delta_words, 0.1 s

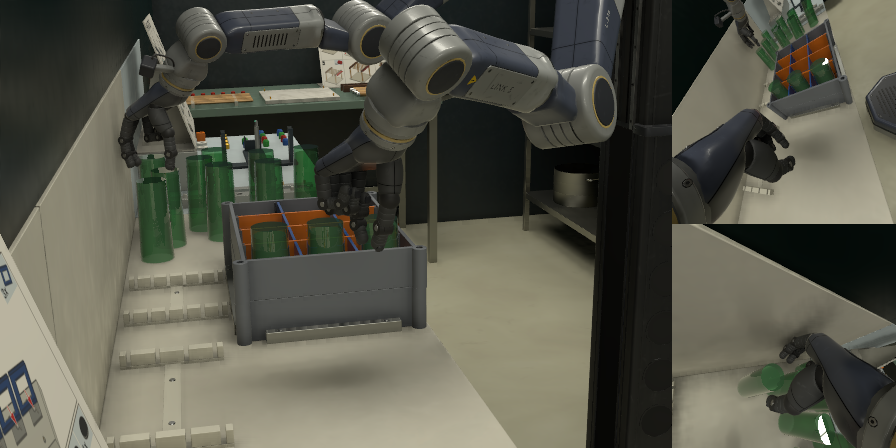R -322 300 1480, 1 100 0, -88 0 48, 62, tips 15 9 125, 24 85 125, 7 85 125, -10 40 66, -22 39 59. L 28 284 945, 0 100 0, 57 0 -82, 5, tips 15 -32 124, 16 -61 125, 6 -43 74, -10 -40 66, -21 -39 60. Base. Camera 475, -1 27 96, 100 3 0

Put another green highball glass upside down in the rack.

R left 5 down 9 away 4 cw 2 open 1t500500500i500499500m500499500r500500500l500500500 L right 0 close 1t500500500i499501500m500500500r500500500l500500500 B500500500
